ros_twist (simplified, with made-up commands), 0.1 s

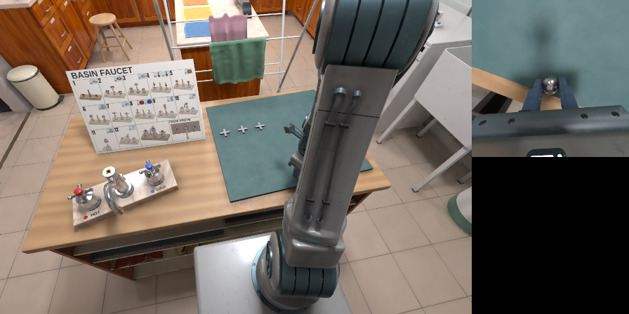R 354 -154 44, 0 0 -100, 53 -85 0, 26. Base. Camera -4 136 681, 58 -11 -80, -19 -98 0

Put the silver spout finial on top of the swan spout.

twist: {linear: {x: 0.006, y: 0.149, z: 0.105}, angular: {x: 0.00, y: -0.02, z: 0.57}}
gripper: {position: 0.000}
cmd_vel: {linear: {x: 0.000, y: 0.000}, angular: {z: 0.00}}
